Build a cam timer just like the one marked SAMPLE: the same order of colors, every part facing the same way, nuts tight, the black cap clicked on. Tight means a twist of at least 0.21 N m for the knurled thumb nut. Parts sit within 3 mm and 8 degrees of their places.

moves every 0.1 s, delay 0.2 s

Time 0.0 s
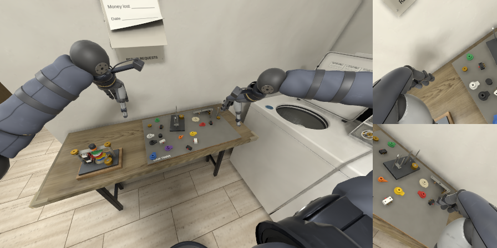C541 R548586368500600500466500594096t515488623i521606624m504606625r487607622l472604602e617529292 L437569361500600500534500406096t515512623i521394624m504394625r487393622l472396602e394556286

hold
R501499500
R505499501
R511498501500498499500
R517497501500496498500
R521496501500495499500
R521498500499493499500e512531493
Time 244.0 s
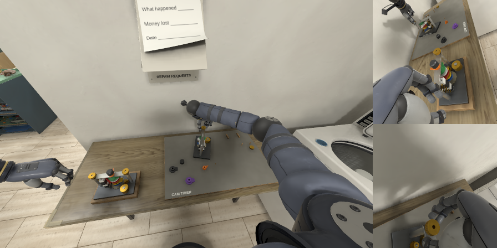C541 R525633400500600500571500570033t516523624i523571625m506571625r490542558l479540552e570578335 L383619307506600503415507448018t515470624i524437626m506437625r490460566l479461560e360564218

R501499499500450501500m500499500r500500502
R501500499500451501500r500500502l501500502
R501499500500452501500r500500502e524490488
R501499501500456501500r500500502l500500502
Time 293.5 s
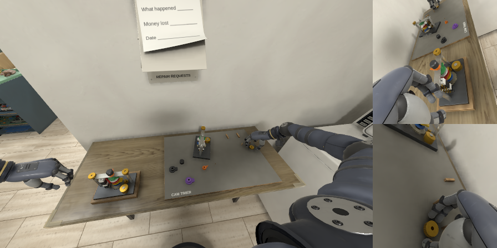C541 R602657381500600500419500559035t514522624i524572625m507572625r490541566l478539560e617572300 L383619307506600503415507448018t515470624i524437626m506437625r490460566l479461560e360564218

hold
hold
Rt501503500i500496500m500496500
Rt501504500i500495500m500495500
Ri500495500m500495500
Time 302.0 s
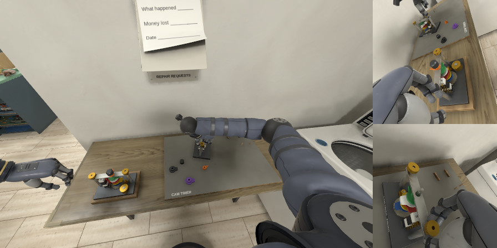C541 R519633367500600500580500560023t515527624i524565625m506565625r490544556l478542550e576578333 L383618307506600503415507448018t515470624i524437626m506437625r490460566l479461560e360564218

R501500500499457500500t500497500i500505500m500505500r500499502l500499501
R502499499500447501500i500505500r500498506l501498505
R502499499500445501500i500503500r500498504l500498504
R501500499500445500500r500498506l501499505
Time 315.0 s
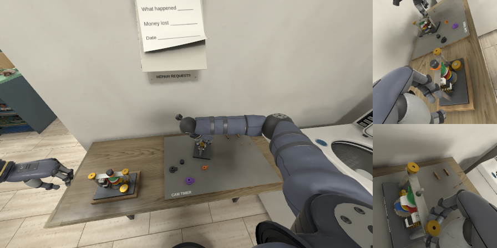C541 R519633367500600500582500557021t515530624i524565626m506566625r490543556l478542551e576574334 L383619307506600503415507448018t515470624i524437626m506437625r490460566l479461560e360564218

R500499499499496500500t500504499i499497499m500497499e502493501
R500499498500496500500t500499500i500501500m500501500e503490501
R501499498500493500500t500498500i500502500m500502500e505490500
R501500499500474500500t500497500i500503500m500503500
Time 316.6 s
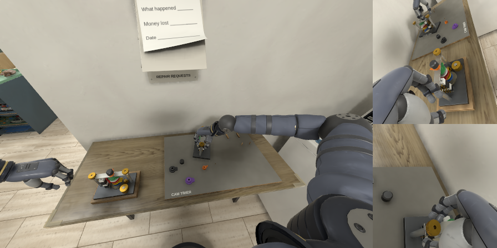C541 R519633366502600499424502565034t515523624i523571626m507571625r490540566l479539558e606561317 L383618307506600503415507448018t515470624i524437626m506437625r490460566l479461560e360564218

R500500501500467501500
R499500501500466501500e489518508
R500500500500463500500
R500500500500455500500
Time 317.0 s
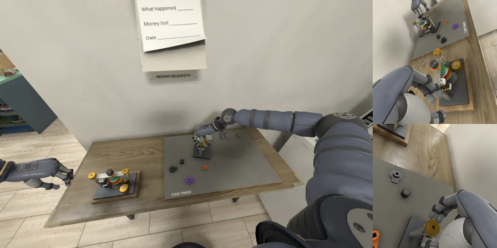C541 R520633367501600500402501522034t515523624i523571626m507571625r490540566l479539559e604562319 L383618307506600503415507448018t515470624i524437626m506437625r490460566l479461560e360564218

R499499501500448500500
R499501501500445500500
R499500501500444500500
R499500500500444499500e450497523
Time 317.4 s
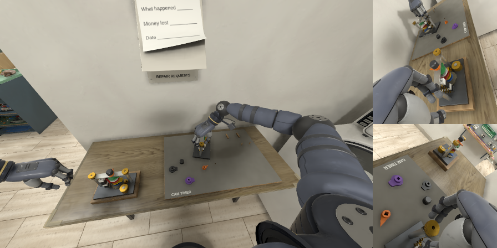C541 R520633367501600500410501456034t515523624i523571626m507571625r490540566l479539559e593569326 L383618307506600503415507448018t515470624i524437626m506437625r490460566l479461560e360564218

R499499500501452499500
R500499501501473499500
hold
R502500500500499499500
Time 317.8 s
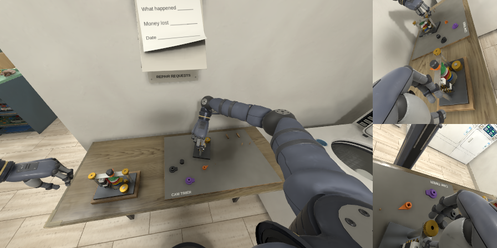C541 R519633367499600500470500405034t515523624i523571626m507571625r490540566l479539559e574570335 L383619307506600503415507448018t515470624i524437626m506437625r490460566l479461560e360564218

hold
Rt500504501i500494500m500495500
hold
Rt500505500i500494500m500495500
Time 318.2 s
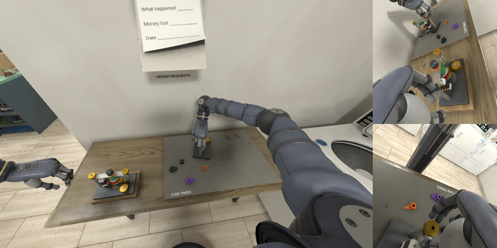C541 R519633367500600500477500403034t515523624i523571626m507571625r490540566l479539559e572570336 L383618307506600503415507448018t515470624i524437626m506437625r490460566l479461560e360564218

Ri500498500
Rt500505499i500497499m500498499r500500499
Rt501509497i499495498m500497498r500500497l500500498
R500500500500506500500t501510497i499494498m500496498
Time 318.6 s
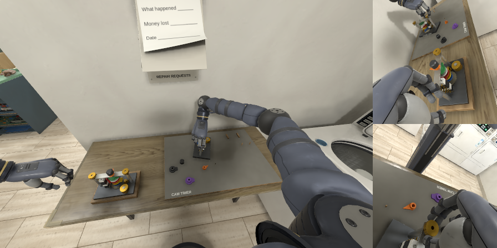C541 R519633367500600500477500403024t515527625i524566626m507566626r490540566l479539559e572570336 L383618307506600503415507448018t515470624i524437626m506437625r490460566l479461560e360564218

R501500500500525500500i499493499m499495499r500500497l501500497e520498494
R502500499500543500500i499493498r500500497
R502500499500550500500t501510498l501500498
R502500499500551500500t502511497i499493498m500495498r500500497l500500498e543496479
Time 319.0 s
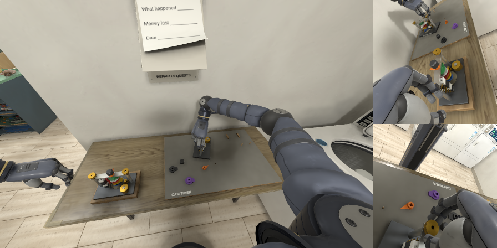C541 R520633367501600500460500408021t515529624i524565626m506565625r491540563l479539557e576569334 L383619307506600503415507448018t515470624i524437626m506437625r490460566l479461560e360564218

R502500500500550500500t503513497i499493498l500500498
R501500499500549500500t503513497i499492498m500494498r499500497l500500498
R501500499500547501500l500501498
R502500499500544501500r500501498
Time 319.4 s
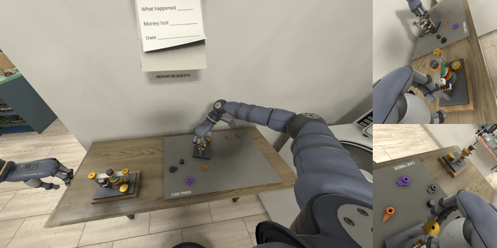C541 R520633367501600500408501461020t514529624i524565625m506565625r491540560l479539554e594568326 L383618307506600503415507448018t515470624i524437626m506437625r490460566l479461560e360564218

R501500499500539500500l500501499e518487486
R501501499501534500500
R501501498501531500500r499501499l500501499
R501500498500531500500
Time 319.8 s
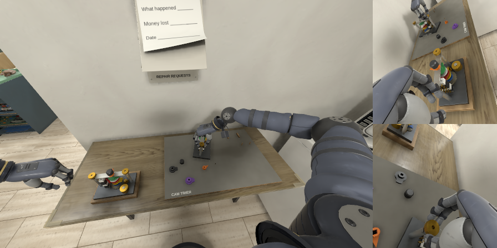C541 R520633367501600499404501526020t514530624i524565626m506565625r490541557l479540552e604564318 L383618307506600503415507448018t515470624i524437626m506437625r490460566l479461560e360564218

R500501498500532500500
R500501498500533499500m500493497r500502499l500501500
R500500498500536499500
R500501498500541500500
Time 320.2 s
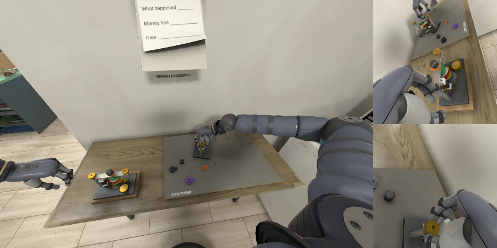C541 R520633367500600499427500568020t514530624i524565626m506565625r490541556l478541551e607563315 L383618307506600503415507448018t515470624i524437626m506437625r490460566l479461560e360564218

R500501499500546500500
R499500499500549499500
R499500499500550499500
R499501499500550499500
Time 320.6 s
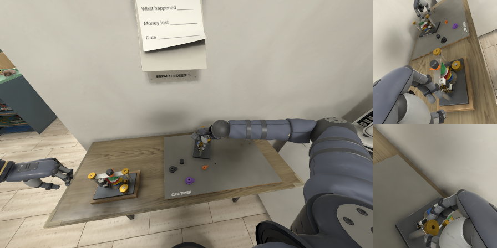C541 R520633367498600499480501598020t514530624i524565626m506565625r490543556l478542551e602567320 L383618307506600503415507448018t515470624i524437626m506437625r490460566l479461560e360564218

R499500499500551498500e456514522
R499500499499551498500e456508520
R499500499499543499500e465501515
R500500499500523499500
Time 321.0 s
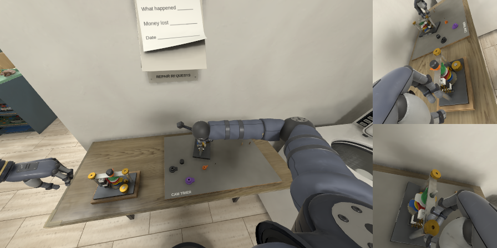C541 R519633367498600500554501584020t515530624i524565626m506565625r490543556l478542551e585574330 L383618307506600503415507448018t515470624i524437626m506437625r490460566l479461560e360564218

R500500499
Rt503511497m500495498
hold
Rt501507498i499495499m500497499
